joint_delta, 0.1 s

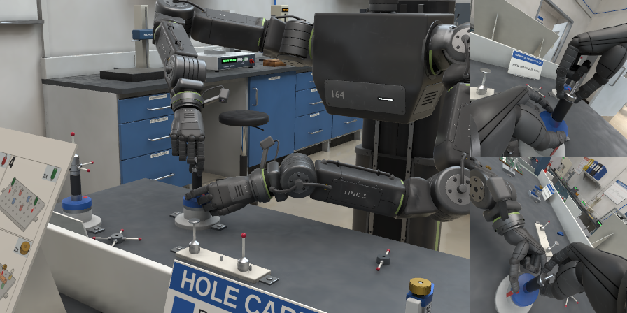R joints 111 54 -124 114 83 -33 18, 503 -159 111, 0 0 -100, 71 70 0, 5, tips 6 26 105, 19 50 106, 6 38 60, -8 34 54, -18 34 48. L joints 30 11 -52 93 38 -31 65, 499 -152 55, -11 -91 -41, -99 13 -2, 23, tips 18 -16 105, 17 -64 105, 5 -38 53, -8 -36 48, -18 -35 43. Torso joints 692. Base. Camera 1348 604 416, -76 -60 -24, -62 78 1

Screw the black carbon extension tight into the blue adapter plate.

R500500500498504500496495t510513496i496489495r500500500l500500500 L501496495487503495499485t495493499i496507499m500500501r500500500l500500500 B500500500
